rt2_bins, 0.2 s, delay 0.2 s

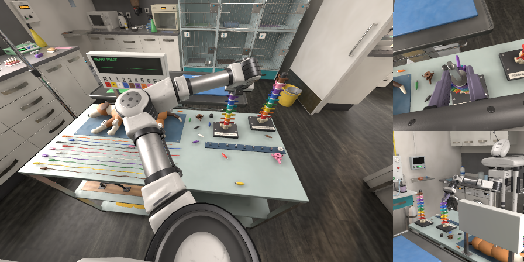R 852 -116 273, 70 1 -71, 1 -100 0, 26. Base. Camera 250 8 606, 69 7 -72, 10 -100 0

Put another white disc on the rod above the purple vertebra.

0 128 128 128 128 128 128 163 128 128 128
